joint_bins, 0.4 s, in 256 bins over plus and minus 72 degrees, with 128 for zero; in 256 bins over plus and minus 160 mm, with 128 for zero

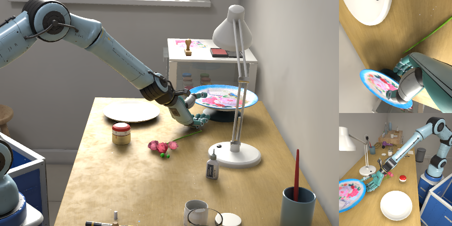R joints -78 -5 58 78 -48 -7 -146, 395 773 76, -1 100 0, 14 0 -99, 61, tips 18 16 148, 25 96 149, 5 94 149, -15 96 145, -32 97 130. Camera 1479 -583 727, -63 68 -37, 73 69 3

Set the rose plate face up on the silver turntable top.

124 131 99 153 124 139 138 196 128 122 128 128 134 128 128 134 128 128 134 128 127 137 126
